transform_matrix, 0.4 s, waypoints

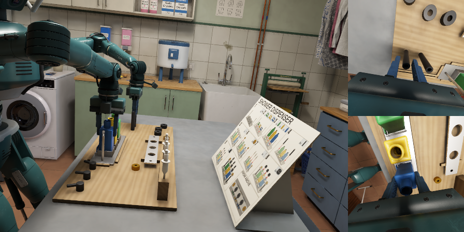R 410 -71 103, 0 0 -100, 100 0 0, 44. L 465 295 87, 0 0 -100, -4 -100 0, 32. Base. Camera 590 -981 426, 5 96 -26, 99 -2 10
right matrix: 0.001 1.000 -0.002 0.410 1.000 -0.001 -0.001 -0.071 -0.001 -0.002 -1.000 0.103; gripper: 0.044
left matrix: 0.999 -0.039 -0.004 0.465 -0.039 -0.999 -0.003 0.295 -0.004 0.003 -1.000 0.087; gripper: 0.032
base: 0.000 0.000 0.000

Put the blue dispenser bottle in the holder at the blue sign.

right matrix: 0.001 1.000 0.005 0.410 1.000 -0.001 0.004 -0.071 0.004 0.005 -1.000 0.092; gripper: 0.034
left matrix: 0.999 -0.031 0.004 0.465 -0.031 -1.000 0.001 0.295 0.004 -0.001 -1.000 0.088
